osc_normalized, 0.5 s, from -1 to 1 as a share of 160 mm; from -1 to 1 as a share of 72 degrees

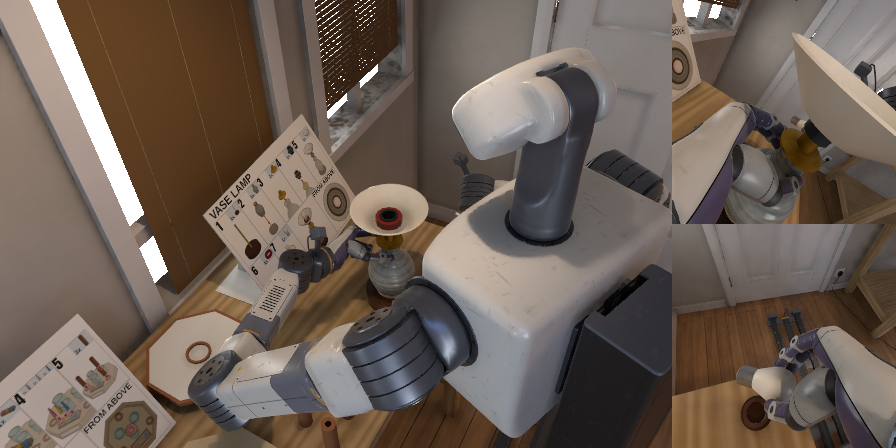R 437 -347 83, 47 8 -88, -24 -95 -22, 36, tips 15 20 124, 24 71 125, 6 70 125, -9 41 57, -21 40 52. L 453 -93 157, -60 -73 -31, -77 64 0, 35, tips 15 -21 124, 24 -69 126, 7 -73 126, -10 -43 56, -22 -42 51. Base. Camera -247 485 1066, 62 -40 -67, -61 -79 -9

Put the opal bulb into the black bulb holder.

[0.018, 0.158, 0.552, -0.006, 0.149, 0.230, 0.56, 0.000, 0.007, 0.000, 0.000, 0.000, 0.000, 0.000, 0.000, 0.000, -0.005, 0.013, -0.010, -0.003, 0.008, -0.008, 0.000, 0.000, 0.000, 0.000, 0.000, 0.000, 0.57, 0.000, 0.000, 0.000, 0.000, 0.000, 0.000, 0.000, 0.000, 0.000, 0.000, 0.000, 0.000, 0.000, 0.000, 0.000, 0.000, 0.000, 0.000]
